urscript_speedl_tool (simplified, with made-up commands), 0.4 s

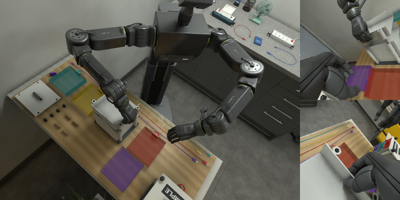R 0 801 370, -19 98 6, 84 19 -50, 0, tips 13 35 104, 18 46 105, 3 44 104, -10 41 102, -23 41 92. L 210 749 272, -23 97 -2, 96 23 13, 26, tips 13 -20 104, 17 -59 105, 3 -58 105, -10 -59 102, -23 -60 92. Base. Camera 1010, 12 85 51, 99 -14 0

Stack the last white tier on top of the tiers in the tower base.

right: speedl(in_tool([0.002, 0.012, 0.062, 0.00, 0.00, 0.00]), a=5)
right: rq_move(255)
right: set_thumb([0.000, 0.000, 0.000])
right: set_index([0.000, 0.000, 0.000])
right: set_middle([0.000, 0.000, 0.000])
right: set_ring([0.000, 0.000, 0.000])
right: set_little([0.000, 0.000, 0.000])
left: speedl(in_tool([0.000, 0.000, 0.000, 0.00, 0.00, 0.00]), a=5)
left: rq_move(173)
left: set_thumb([0.000, 0.000, 0.000])
left: set_index([0.000, 0.000, 0.000])
left: set_middle([0.000, 0.000, 0.000])
left: set_ring([0.000, 0.000, 0.000])
left: set_little([0.000, 0.000, 0.000])
set_base([0.000, 0.000, 0.000])
